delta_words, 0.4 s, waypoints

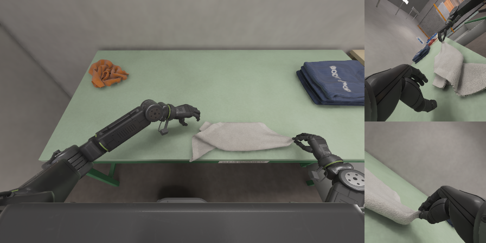R 480 554 262, -14 78 61, 0 -62 79, 0, tips 11 33 105, 19 43 106, 4 44 107, -11 39 102, -23 40 92. L 41 542 348, 36 93 11, -89 37 -28, 44, tips 13 -11 104, 18 -67 105, 3 -68 105, -10 -68 102, -23 -69 91. Base. Head 0 57. Camera 1411, 0 84 54, 100 0 0

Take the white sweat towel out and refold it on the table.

R right 0 tipaway 0t507538476i496477488m500485491r500500500l500500500 L right 35 down 21 near 11 tipaway 3 cw 3 tipright 9 open 1t500500500i500500500m500500500r500500500 B500500500
